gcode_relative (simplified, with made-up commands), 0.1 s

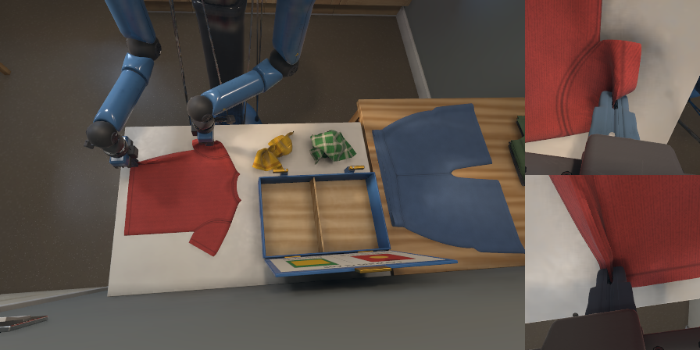R 392 -259 18, 0 0 -100, 99 16 0, 4. L 281 -1 33, 0 0 -100, -99 -16 0, 4. Base. Camera 695 173 947, -32 4 -95, -10 99 7

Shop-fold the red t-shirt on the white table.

T1 G91 G1 X1.1 Y0.8 Z2.1 A0.0 B0.0 C0.0 S1.5
T2 G91 G1 X2.5 Y-0.2 Z6.6 A0.0 B0.0 C0.0 S0.8
